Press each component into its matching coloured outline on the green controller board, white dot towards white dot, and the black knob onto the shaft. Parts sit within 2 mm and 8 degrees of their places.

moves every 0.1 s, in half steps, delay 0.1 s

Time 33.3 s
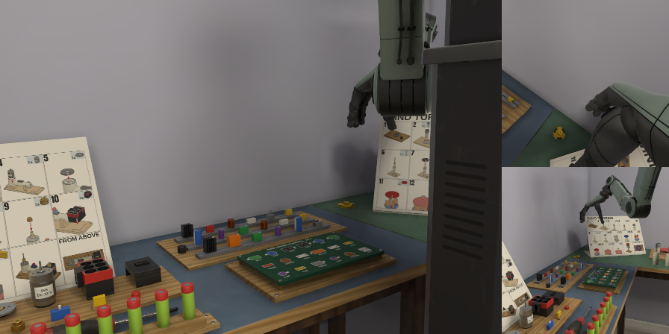C510 R582525546500600500447500585115t519487648i527625649m505626650r484626645e572501450

hold
B497500500
B490500500
B479500500
B469500500
B460500500
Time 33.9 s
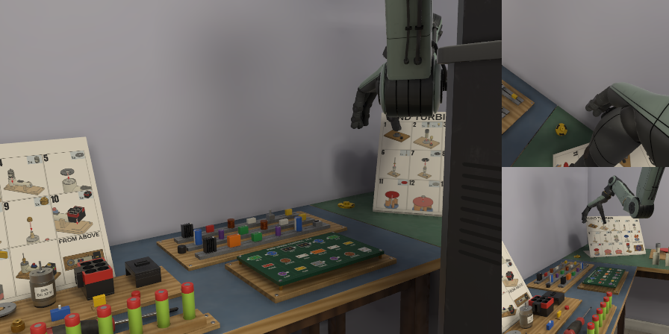C510 R584525543500600500447500585115t519487648i527625649m505626650r484626645e574501446

B453500500
B448500500
B444500500
B442500501
B443500501
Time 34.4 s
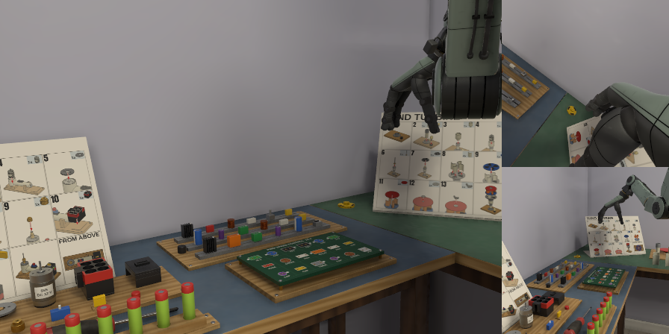C510 R600525517500600500447500585115t519487648i527625649m505626650r484626645e588501424

B445500500
B448500500
B454500500
B462500500
B471500500
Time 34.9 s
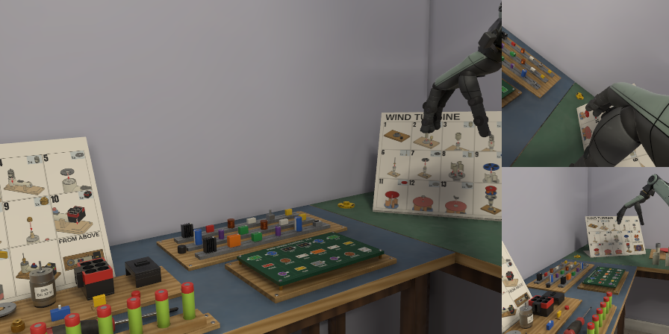C510 R615525492500600500447500585115t519487648i527625649m505626650r484626645e604501399

B481500500
B491500500
B498500504
B500500513
B500500526
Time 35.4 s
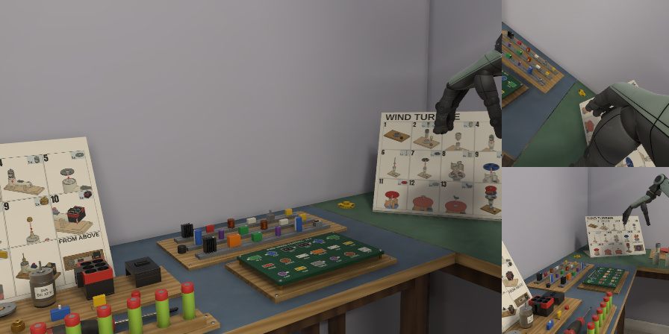C510 R618525487500600500446500584115t519487648i527625649m505626650r484626645e609501391

R498498498 B500500538
R498498498 B500500547
R496500500 B500500553
B500500557
B500500559
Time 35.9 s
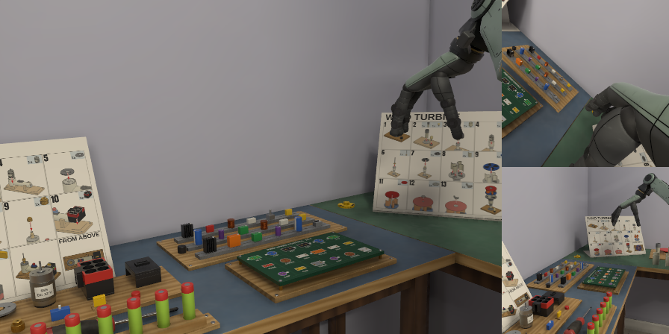C510 R593525487500600500433500574115t519487648i527625649m505626650r484626645e601501391

B500500558
B500500555
B500500548
B500500540
B500500530
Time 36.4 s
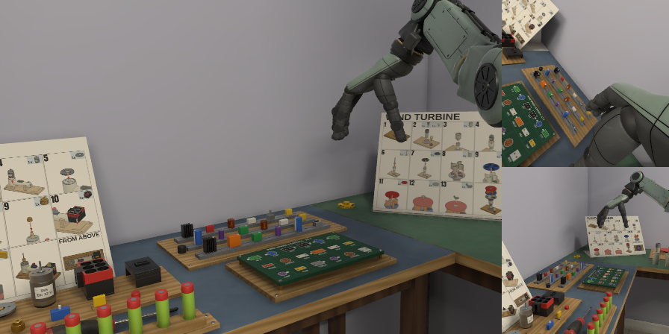C510 R564525482500600500420500560115t519487648i527625649m505626650r484626645e590501389

R502500500 B500500519
hold
R504500500
hold
hold
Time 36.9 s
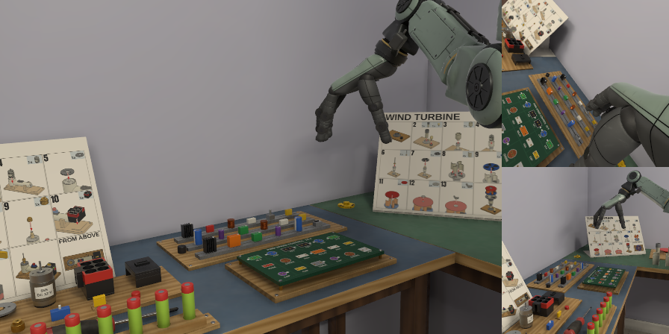C510 R556525479500600500417500555115t519487648i527625649m505626650r484626645e587501388

hold
hold
Rm500498500
Ri497500500m500477498r500488501
Ri495500500m501448482r500451492
Ri494500499m502437455r501431465
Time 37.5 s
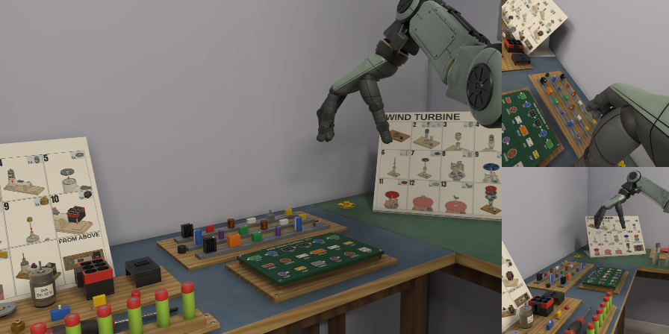C510 R556525479500600500417500555111t519487648i525625649m505609649r484617646e587501388

Ri495500499m502456451r503443438
Rm502482466r501475447
hold
Rm500499493r501500492
Ri500501500m500500495
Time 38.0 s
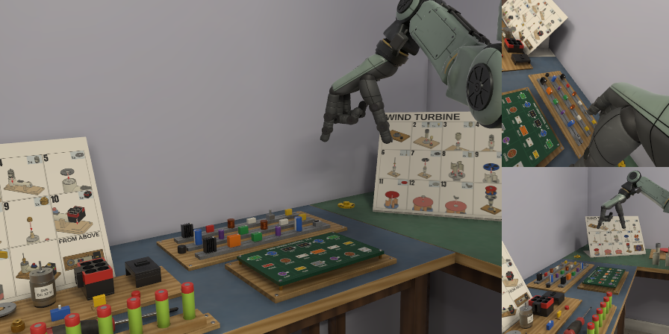C510 R556525479500600500417500555080t520487647i520620650m508553595r486549582e587501388

R500498500t500503501i500498500
R498496502t500507501i500494500
R498494506t500510501i500491500
R496492508t500510500i500491499
R495492510500502500500t500510500i500491500
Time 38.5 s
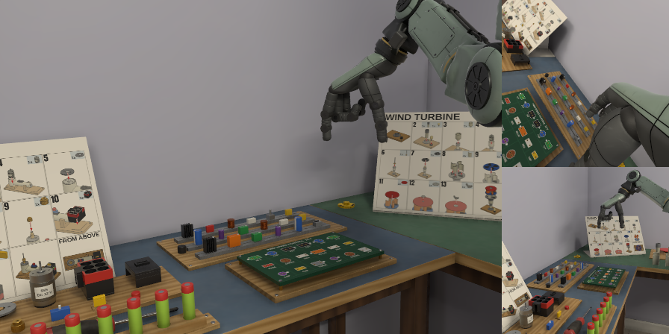C510 R556524480500600500417500555067t520496649i520611650m508553590r487548580e587501389

R493492512500504500500t500510500i500491500
R491492515500504500500t500511500i500490500
R491490517502506502500t500511500i500489500
R491490519502508502500t500511500i500489500
R489490523500508500500t500510500i500489500
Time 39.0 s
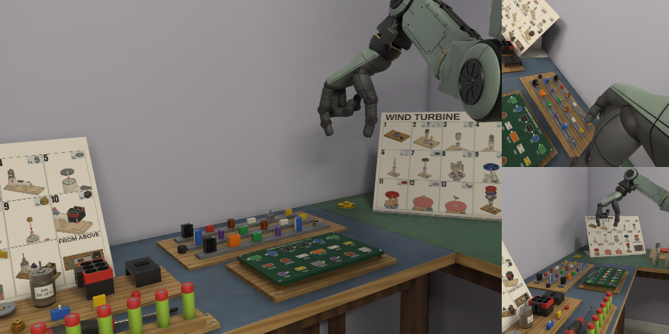C510 R554522484500600501419499558044t520511649i520597650m508553590r487548580e586500392

R486488525500508500500t500510500i500490500
R486488527502510502500t500510500i501489500
R484488529502512502500t500510500i501489500
R484488531502514502500t500510500i500495500
R484486535502514502500t500510500i500496500
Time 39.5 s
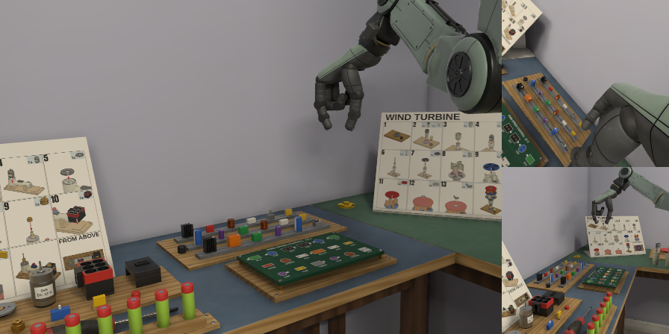C510 R550518492498600501425498566018t520529649i521578650m508552590r487548580e584497396

R484488535502514502500t501510498i502488497m500500498r500500498
R482488535502514502500t499500500i500498500m500500499r500500499
R482488535502514502500t499500500m500500501r500500501
R482488535504516500500t501509498i501493498m500500499r500500499
R482488535504516502500t503524492i504477491m500500496r500500497
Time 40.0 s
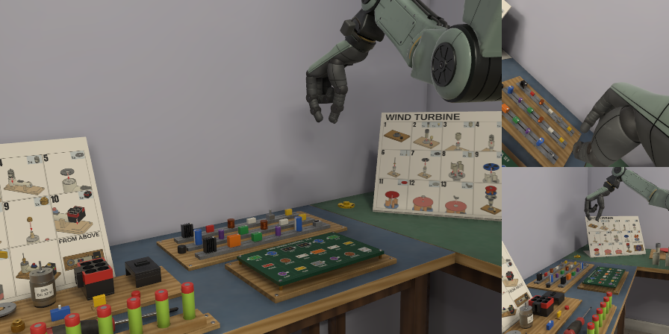C510 R545515502497600502435496576008t519536648i521574650m508553590r487548580e581494402

R482488535504514502500t500499501i500503501m500500501r500500501
R484490535502514500500i498513504m500500502r500500502
R482490535502514502500
R482492533504514502500
R484492529504514500500
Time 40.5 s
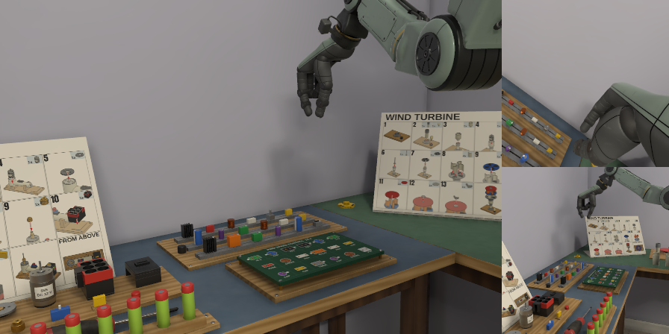C510 R540512512496600504447494584006t520538649i521575650m508553589r487548580e577490408

R486492527502512500500
R486494525502510502500
R488494525502508502500
R491496521502508500500
R491496519502508500500
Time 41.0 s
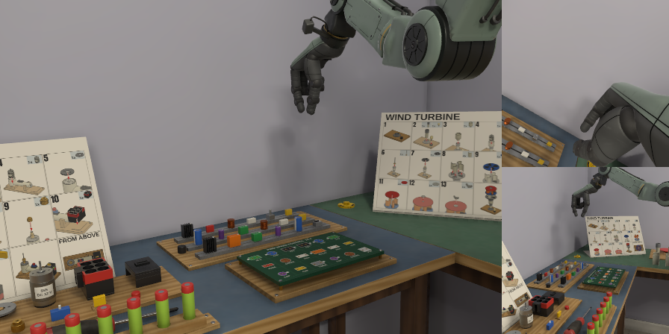C510 R537511519495600506455492589007t520538649i521575650m508553589r487548580e574486412

R491498515502506500500
R491498513
R493500512500502500500
R495500510
R496502506
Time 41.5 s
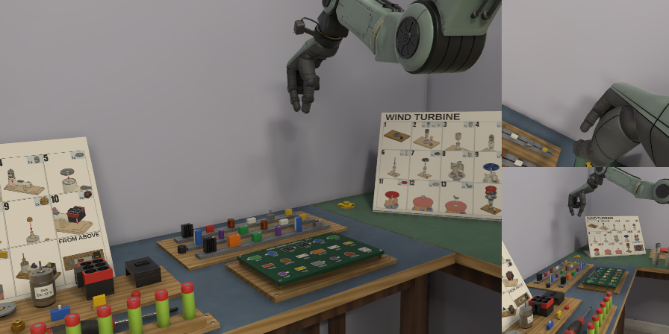C510 R534510523495600507459492591007t520538649i521575650m508553589r487548580e572484415

R498502504
R500502502
hold
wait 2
R500506500
R500514500e500516498
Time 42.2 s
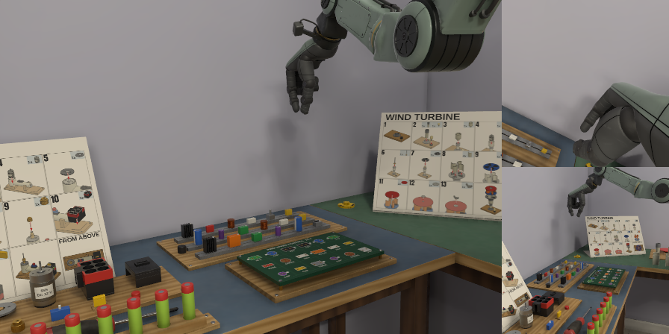C510 R534511524495600507459492591007t520538649i521575650m508553589r487548580e572483415

R500524498e500530498
R500532498e500536498
R498538500e500538498
R498548500e500542498
R500552500e500544496
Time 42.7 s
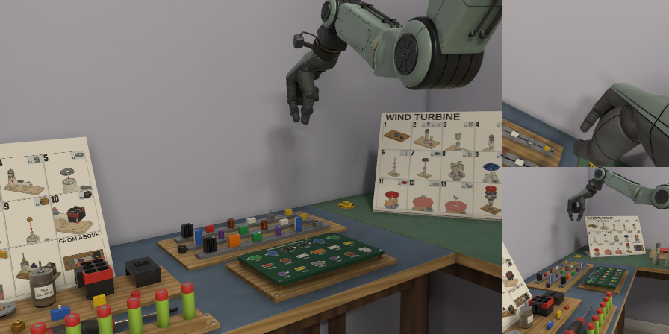C510 R534518524495600507459492591007t520538649i521575650m508553589r487548580e572490415

R500546500e500544498
R500542500e500544498
R500540500e500544498
R500540500e500544498
R500544500e500544498
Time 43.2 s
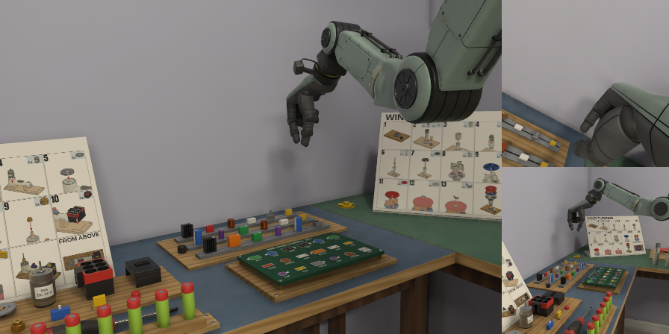C510 R534531524495600507459492591007t520538649i521575650m508553589r487548580e572503415

R500542500e500544498
R500542500e500544498
R500542500e500544498
R500544500e500544498
R500544500e500544498
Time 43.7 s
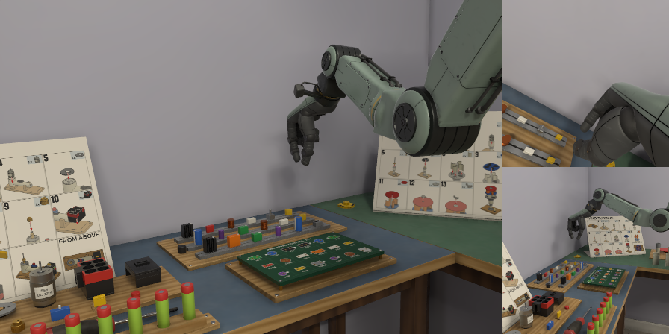C510 R534542524495600507459492591007t520538649i521575650m508553589r487548580e572515415

R500542500e500544498
R500542500e500544498
R500544500e500544498
R500542500e500544498
R500540500e500544498
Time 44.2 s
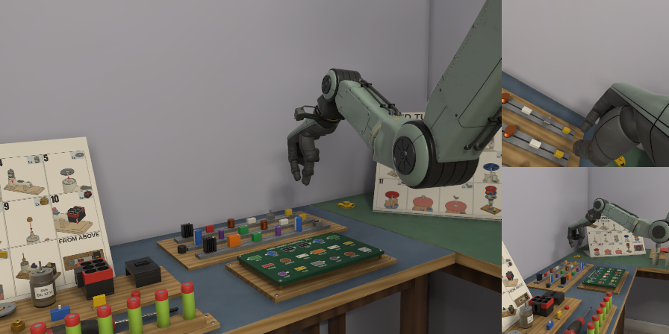C510 R534556524495600507459492591007t520538649i521575650m508553589r487548580e572527415

R500542500e500544498
R500544500e500544498
R500542500e500544498
R500538500e500544498
R500534500e500542500
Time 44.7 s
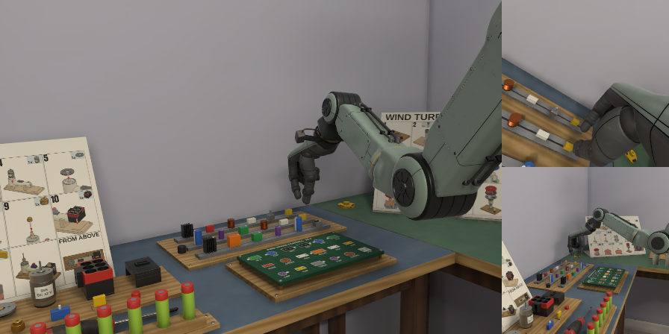C510 R534568524495600507459492591007t520538649i521575650m508553589r487548580e572539415

R500526500e500536500
R500516500e500522500
R500508500
hold
hold
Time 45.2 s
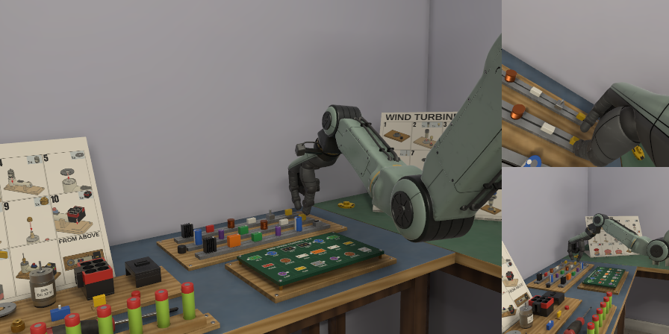C510 R534574524495600507459492591007t520538649i521575650m508553589r487548580e572546415

hold
R500510498502502500500
R500518498502504500500t500504500i500498500
R500520500t500507500i501495500
R498514500
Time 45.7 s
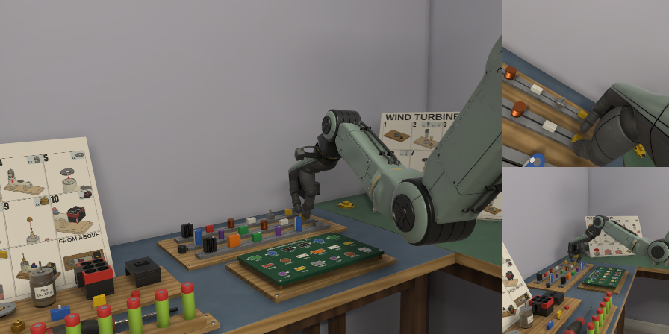C510 R534576524496600508461491592005t520539649i521574650m508553589r487548580e572547414

R500508500t500506500i501495500
Rt500505500i500495500
Rt500501499i500499499
Rt500506498i500495498m500500499r500500499
R500494500t501511496i502490496m500500496r500500496
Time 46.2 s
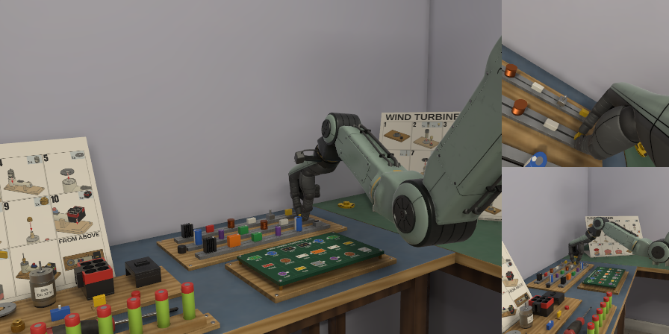C510 R534578524496600508461491592000t520544649i522570650m508553589r487548580e572548414

R498484498t501514495i502488496
R499466488m500500496r500500496
R498454474t501512496m500500496r500500497
R493454445m500500496r500500497
R489462417m500500496r500501497
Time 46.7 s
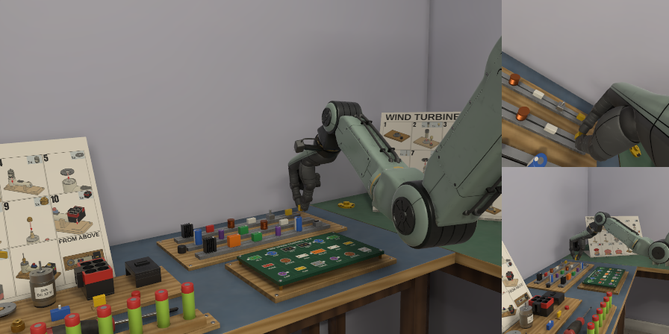C510 R534571521495600508461490592000t519546648i522569650m508553584r487548574e572548413

R488474399
R488482393i502488496m500500496r500501497
R489492391
R487498389m500501497r500501497
R487502389
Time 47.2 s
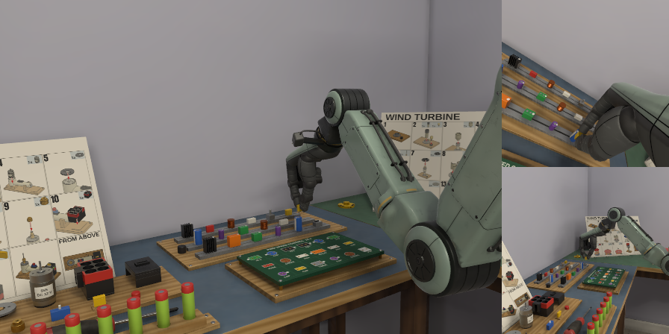C510 R530564492495599509461490592000t519546648i522569650m508553578r487550570e572559397

R489506389
R489510389m500500499r500501499
R489512391498498500500
R487516391
R486520393
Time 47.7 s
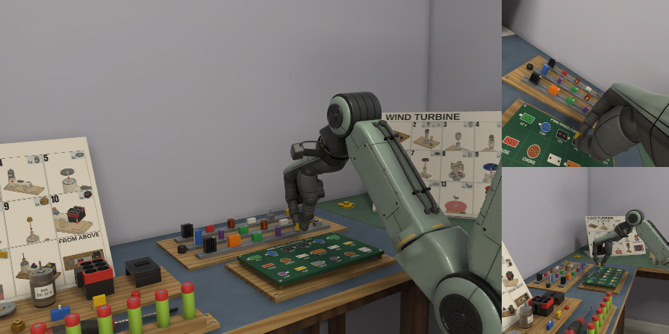C510 R527565462495599510461489591000t519546648i522569650m508554576r487551567e575568376

R490522405
R493526423
R495526452
R497524478
R498516492
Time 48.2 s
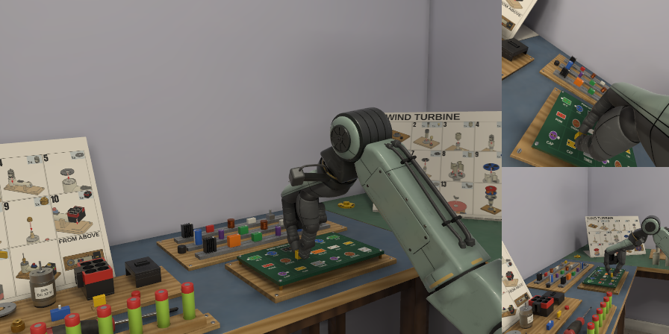C510 R525571442495599509461490591000t519546648i522569650m508554576r487551567e582571357

R500506498
R500500500498498500500
hold
hold
R500502498502504502500
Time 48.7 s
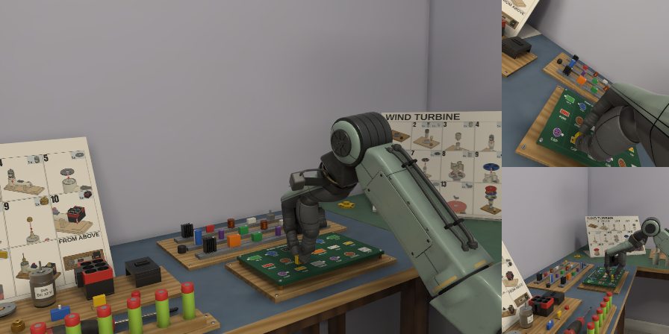C510 R525573442495600508460491591000t519546648i522569650m508554576r487551567e583572356

R502506498504506504500
R502508498504504502500
R500508498
R498508500
R500506500
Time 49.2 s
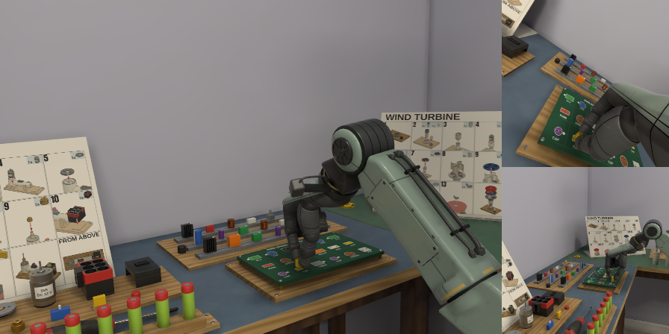C510 R525574441494599510463488592000t519546648i522569650m508554576r487551567e585572353

hold
R500500500
hold
Rt502512496i501488496
Rt503516494i502484494m500500501r500500501
R500500500500504500500t505529487i505472487m500500502r500500502
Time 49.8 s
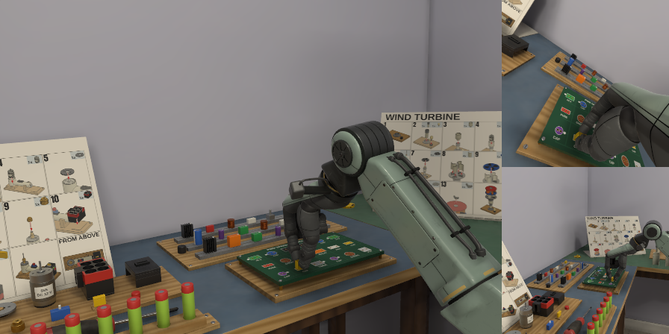C510 R525575441494599510463488592000t520546648i522569650m508554576r487551567e585572353

R500502500500506500500t506541479i508460478m500500501r500500501
R500508500t506541478i508460477
R500514500m500500499r500500499
R500522500
R500528500t507540479i508460477
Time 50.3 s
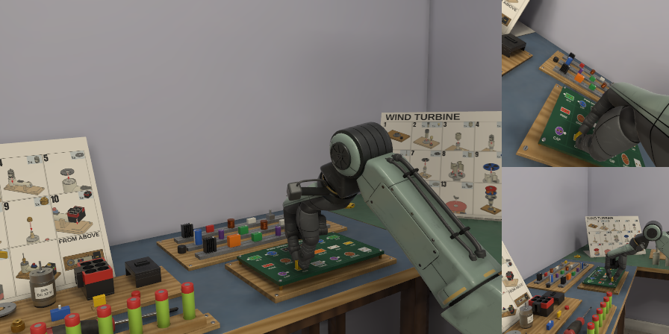C510 R525575441494599511465488593000t519547648i522568650m508554577r487551569e585572353

R500532502
R500536502
hold
R500534502
R500524502
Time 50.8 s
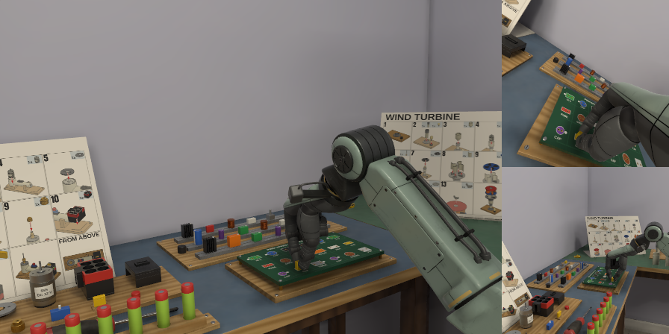C510 R525576441493599512465486593000t519548648i522568650m508554576r487551568e586572352

R500514502
R500506502
R500500502
R500498502
Rt506541478
